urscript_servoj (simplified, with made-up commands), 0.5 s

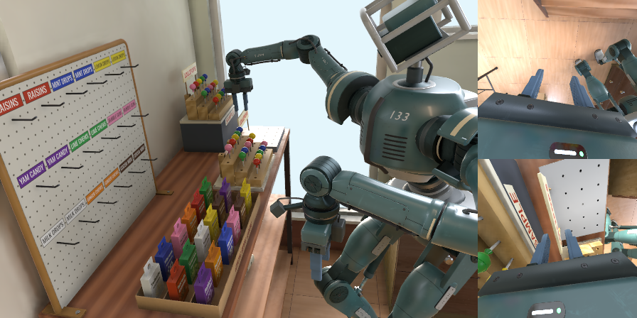R joints 19 114 -41 65 -61 85 -93, 243 -714 160, -3 3 -100, -81 58 4, 30. L joints 89 51 -80 108 -88 99 11, 436 217 124, 0 0 -100, -72 -69 0, 53. Torso joints 313. Base. Camera 774 756 686, -29 -85 -44, -93 36 -9
right: servoj([0.3314, 1.9810, -0.7110, 1.1365, -1.0670, 1.4824, -1.6250])
right: rq_move(185)
left: servoj([1.5508, 0.8868, -1.4022, 1.8929, -1.5315, 1.7226, 0.1999])
left: rq_move(133)
set_torso([0.313])
set_base([0.000, 0.000, 0.0000])

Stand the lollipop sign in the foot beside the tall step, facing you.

right: servoj([0.3280, 1.9630, -0.7259, 1.1310, -1.0747, 1.4625, -1.6301])
left: servoj([1.5513, 0.8856, -1.4025, 1.8924, -1.5316, 1.7234, 0.2005])
